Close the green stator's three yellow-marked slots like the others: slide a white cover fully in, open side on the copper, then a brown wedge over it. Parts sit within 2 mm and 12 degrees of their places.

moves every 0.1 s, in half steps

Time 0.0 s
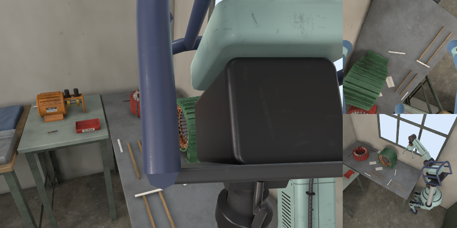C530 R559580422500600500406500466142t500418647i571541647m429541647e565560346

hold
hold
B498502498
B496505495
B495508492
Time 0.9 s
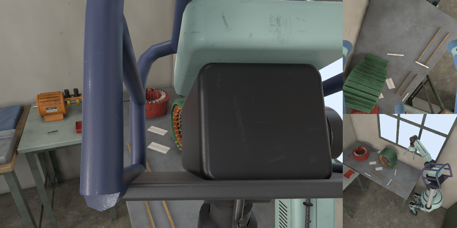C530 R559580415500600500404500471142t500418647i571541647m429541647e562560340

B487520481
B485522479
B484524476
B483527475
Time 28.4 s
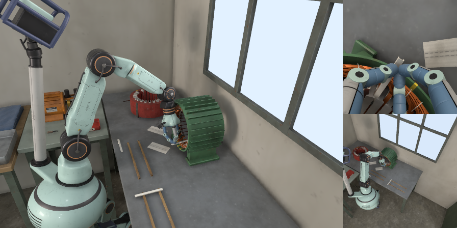C530 R507683499517596476467529590000t500488645i506502645m495502646e430575485

Rt500503498i494498496m506498496
Rt500499500i502503499m497503499
Rt500496501i507506501m491506501
Rt500495501i508506501m491506501
Rt500496501
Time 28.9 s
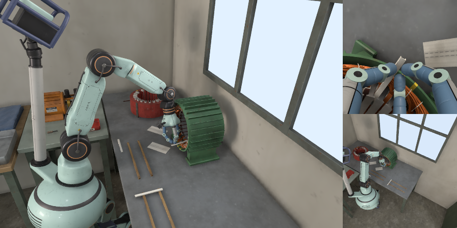C530 R507682499517596476467529590011t500485646i511507646m489506646e430575485

Ri503502501
hold
hold
hold
R492498497500490502500t500505500i496497500m504498500
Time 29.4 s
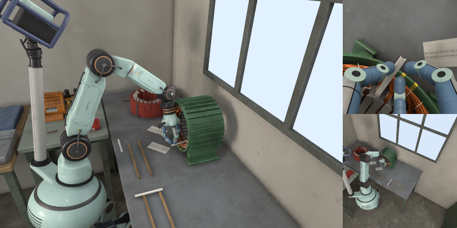C530 R507682499517596476466529590017t500483646i514509647m485508646e430575485

R483496493497478504500
R476496488497470506500i495497500m504498500
R472498485497466508500t500505500i495497500m504498500
R472502483497464508500t500504500i495497500m504498500
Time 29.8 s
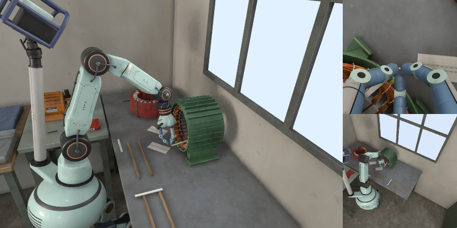C530 R502682497518596478445528578006t500490646i509505647m490506647e425573482

R474504483497464508500t500504500i495497500m504498500
R484512487495466507500t500505500i495497500m504497500
R497520491495468505500t500505500m504497500
R512514500498478502500t500503499i495497497m504498498
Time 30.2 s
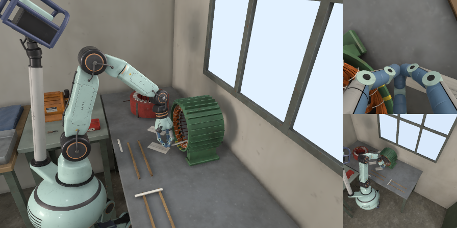C530 R500685494519596480426528562000t500493648i507504648m493504648e423572481

R523502506501490496500t500505497i492496495m507496496
R529496509503498492500t500505497m507496496
R531494511504498489500i493496496
R533492512504496487500t500506498i492495496
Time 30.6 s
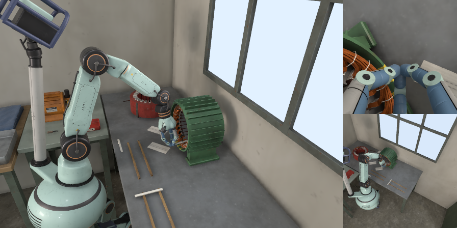C530 R506684497526595483426531560000t500493647i506504648m493504647e424572481

R534492512506496487500m507495496
R533494512506498489500t500507497i491495495m508495496
R533496512504498489500i490494494m509495495
R534496514504496487500t500507496
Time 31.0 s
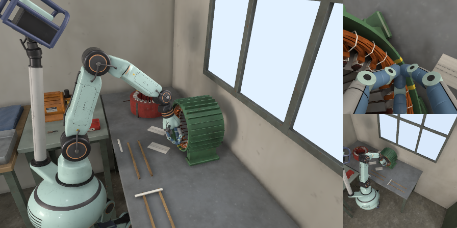C530 R513683499534593487428535559000t500493647i506504648m494504647e426573482

R532496514504496487500
R527498511504498489500t500506497i491495495m508495496
R523500508503498492500i490494494m508495495
R517500505i491495495m508495496
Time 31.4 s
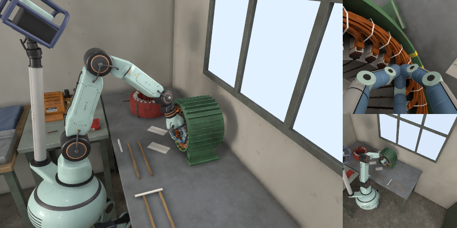C530 R519682501541591490429539559000t500493647i506504648m494504647e428574483

R511500504500500498500i491494494m509495495
R508500503t500507496i490494494
hold
Ri489494494
R502500500
R500500500
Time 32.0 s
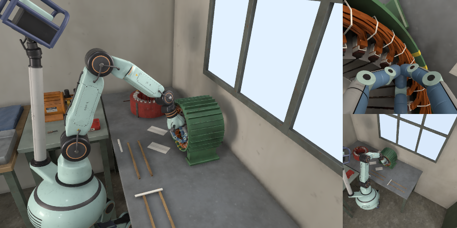C530 R520682502541590490429539559000t500493647i506504648m495505647e429574483

R489498496500500502500t500502498i495497496m503497497
R471494491499502506500t500492499i505503498m494502499
R444490482498508512500t500487500i512507499m488506500
R425490477497514516500t500487500m488506500
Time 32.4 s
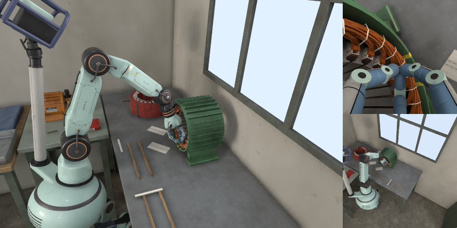C530 R514681500537592488429536560007t500487646i509505646m490506646e425572481

R419490476497522518500
R420492482499528520500
R422494505501530518500
R429494535501528516500
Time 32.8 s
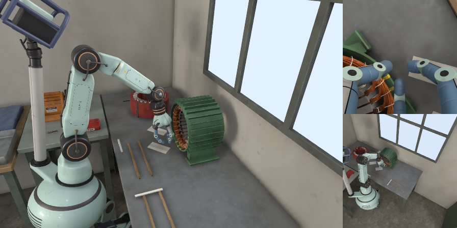C530 R496679497523596482437528573026t500479646i518510647m481510647e417570478

R444498568502522513500
R460502593505516507500
R468502604507514505500
R472502607508512503500
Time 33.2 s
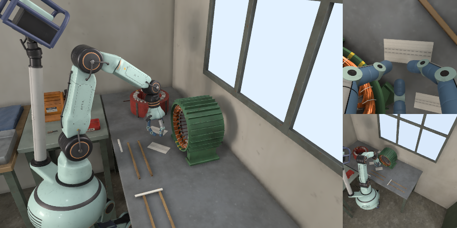C530 R486679514515597482447523581026t500479646i518510647m481510647e418571482

R472502605508512503500
R474502605508512503500
R482502606507512505500
R494504607509514506500
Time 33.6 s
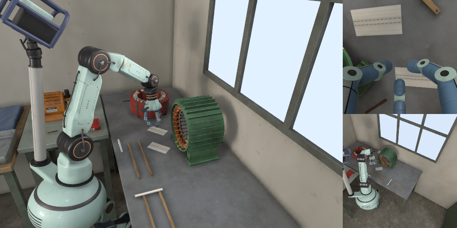C530 R481679537511598485454518587026t500479646i518510647m481510647e423575490

R519504601510516504500
R548504587510516504500
R578506566509514506500
R596506545507514505500
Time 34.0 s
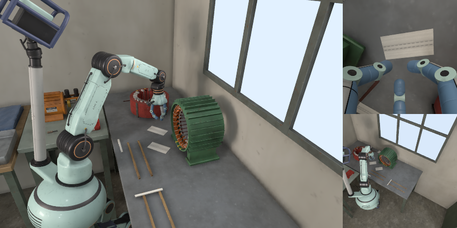C530 R490680556506599490464512592026t500479646i518510647m481510647e433584502

R602504530508512503500
R604506522508512503500
R599516517506512503500
R583526514506510501500
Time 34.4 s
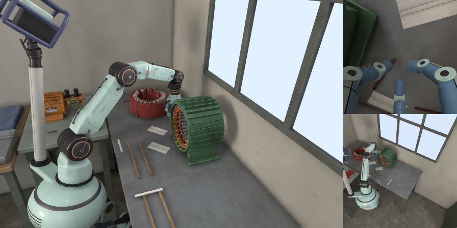C530 R512682562501600493472507596026t500479646i518510647m481510647e448598509

R547530508504508501500
R518528503502506500500
R502518500
hold
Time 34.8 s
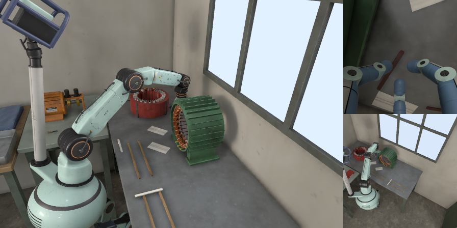C530 R518688563500600495477505597026t500479646i518510647m481510647e453604511

R500500500
hold
R500502500
R500514500
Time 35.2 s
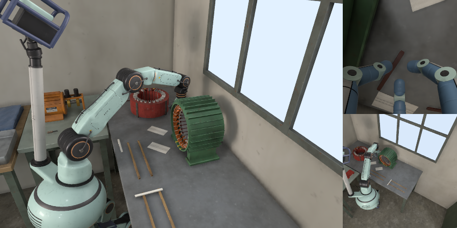C530 R518688563501600495477505597026t500479646i518510647m481510647e453604511

R500528502
R500538502
R500540502
R500534500
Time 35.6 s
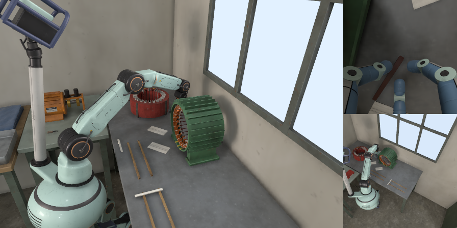C530 R518696563501600495476505597026t500479646i518510647m481510647e454606512

R500524500
R500516500
R500510500
hold
Rm500501500
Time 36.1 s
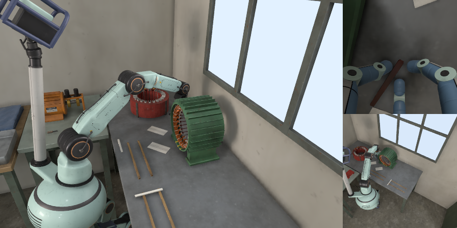C530 R518699563501600496476505597026t500479646i518510646m481510646e455607513

Ri501501500
hold
Rt500505500i496498500m504499500
Rm504498500
hold
Rt500505500i496498500m504498500
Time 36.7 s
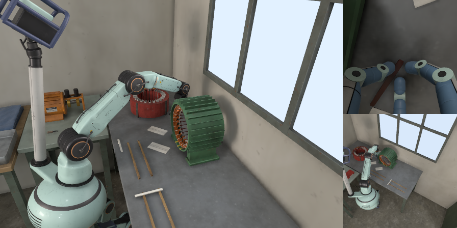C530 R518699563501600496476505597018t500483646i515508646m485509646e455607513

Rt500505500i496498500m504498500
Ri496498500
Rt500505500i496498500m504498500
Rt500505500i496498500m504498500
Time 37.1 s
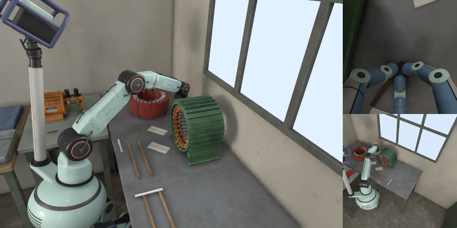C530 R518699563501600495476505597008t500489647i511507646m489506646e455607513

Rt500503500i501500500
Rt500499500i501500500m504497500
Rt500503498i496497498m503498498
Rt500506497i492495496m506495496
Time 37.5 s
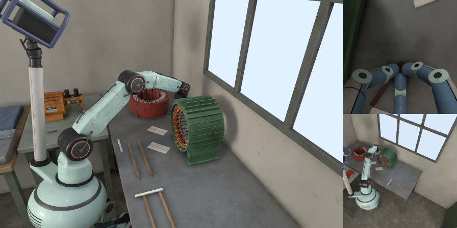C530 R518699563501600495476505597004t500491646i510506646m492505646e455607513

Rt500510496i488493494m509494494
R500496500
R500488500t500507496
R500480500i493494495
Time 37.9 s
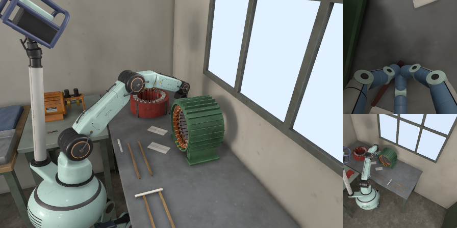C530 R518697563501600495477505597000t500492646i506505645m494505645e455607513

R500472500
R500468500
R500464500
R500468500
